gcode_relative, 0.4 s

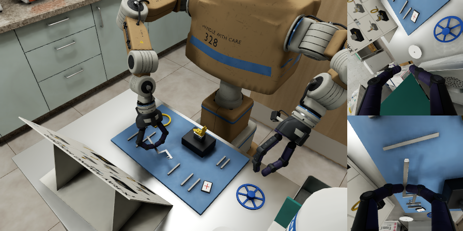R 475 1 51, 12 30 -95, -96 28 -4, 2, tips 0 -10 130, 0 8 131. L 432 353 217, 66 -15 -74, -60 49 -63, 17, tips 0 17 146, 0 -16 146. Base. Camera 864 452 768, -53 -49 -69, -68 74 0

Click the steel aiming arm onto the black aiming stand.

T1 G91 G1 X-6.5 Y-3.0 Z15.4 A0.6 B-0.5 C-0.3 S0.0
T1 M100 (thumb) 0.0 0.0 0.8
T1 M100 (index) 0.0 -1.0 -0.1
T2 G91 G1 X0.0 Y-0.1 Z0.0 A0.0 B0.0 C0.0 S16.1
